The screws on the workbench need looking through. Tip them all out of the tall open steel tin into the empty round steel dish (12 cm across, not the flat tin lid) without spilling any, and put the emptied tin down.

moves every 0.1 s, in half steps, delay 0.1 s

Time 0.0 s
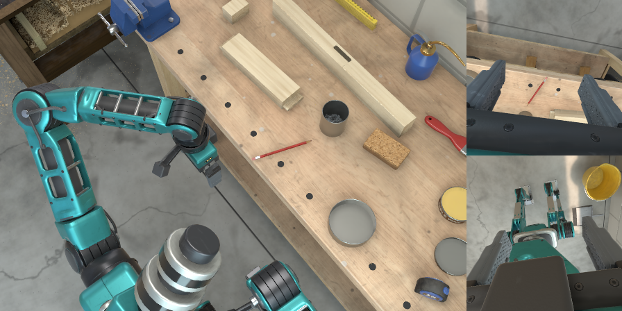C566 R502764287500600500561500421094e541722225 L465769362500600500439500579094e393722374

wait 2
L500500504
L499500511499502497500
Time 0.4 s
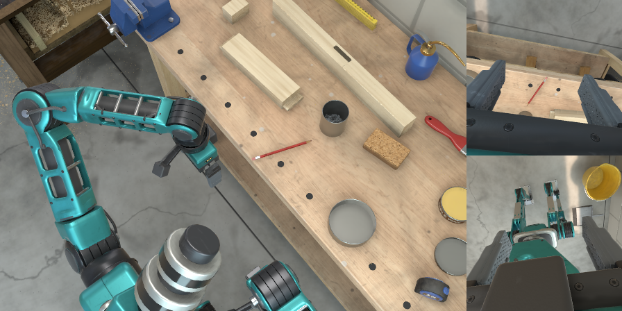C566 R502764287500600500561500421094e541722225 L465769362500600500439500579094e393722374

L498500517501502494500e485506499
L497500523500502491500e479504496
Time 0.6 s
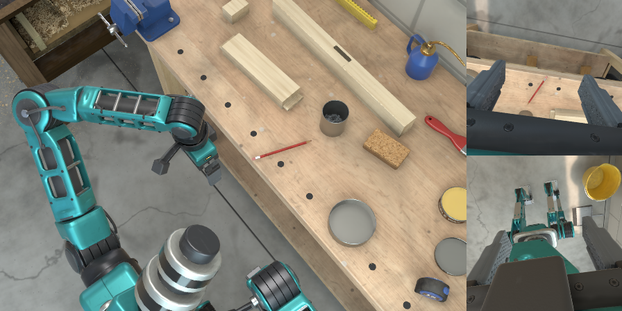C566 R502764287500600500561500421094e541722225 L465769364502600500439501580094e391723374

L496498530500504491500e477508497
L495498536501506489500e474512498
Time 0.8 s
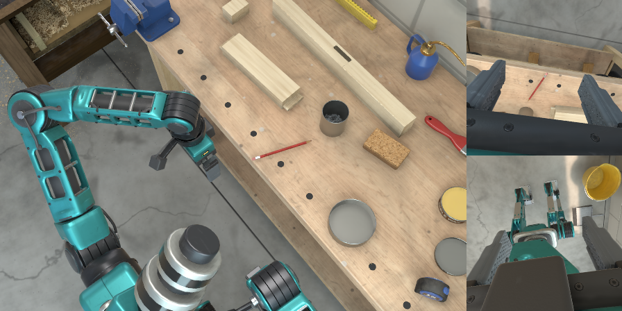C566 R502764287500600500561500421094e541722225 L464769366505600500440503580094e390723374

L494502542503508486500e469518500
L492502547504508484500e464520500
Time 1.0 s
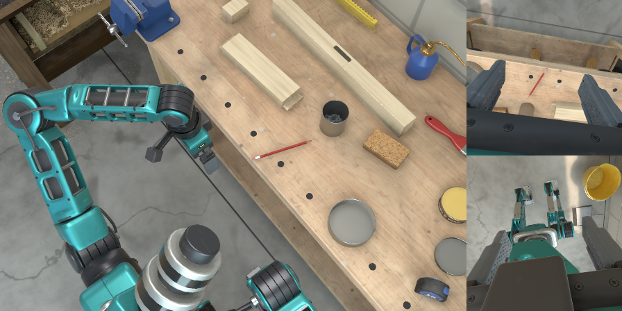C566 R502764287500600500561500421094e541722225 L464769372511599500443506582094e385726374

L489504553504508484500e462524499
L489506557505510482500e462528499
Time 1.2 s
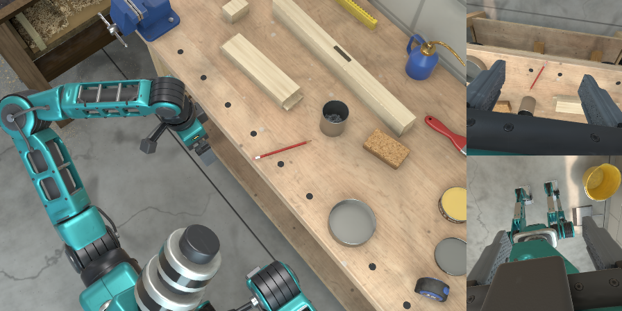C566 R502764287500600500561500421094e541722225 L463769376516599501446508583094e383727374

L488510559505514482500e461532498
L486514563507516481500e462538499
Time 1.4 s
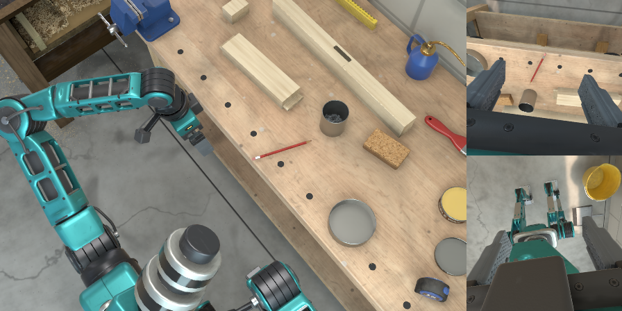C566 R502764287500600500561500421094e541722225 L462770382523597501450510586094e378730374

L485520564508518479500e462546501
L487526565511520479500e463550502
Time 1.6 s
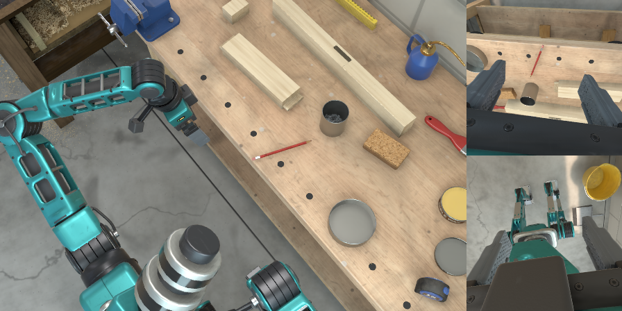C566 R502764287500600500561500421094e541722225 L460772391532595502459512590094e372737374

L491532563513522479500e469554504
L494538560514524480500e475556505
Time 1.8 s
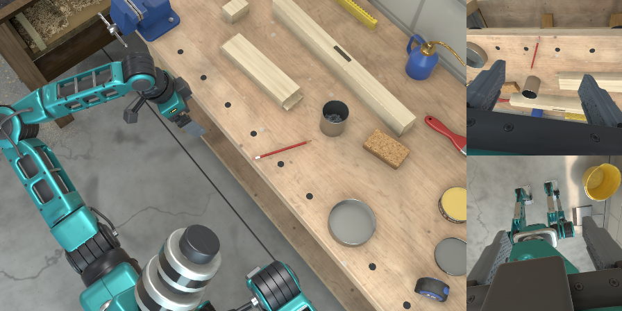C566 R502764287500600500561500421094e541722225 L459775397538592503465511593094e370740374

L500546558516526481500e480564508
L506552555520526483500e487566509
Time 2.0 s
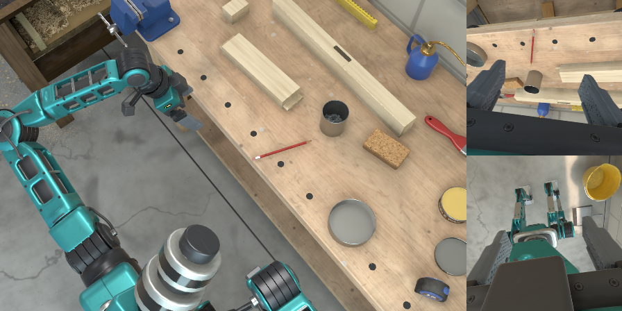C566 R502764287500600500561500421094e541722225 L458779403545589504475508596094e367746375

L514556552522528484500e496566512
L522560549525528486500e504562513
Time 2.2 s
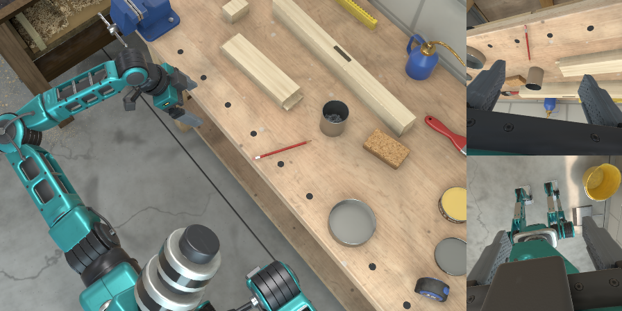C566 R502764287500600500561500421094e541722225 L459785409552585506486502599094e366754376

L529564548530524490500e510558516
L534566548534522495500e517558515
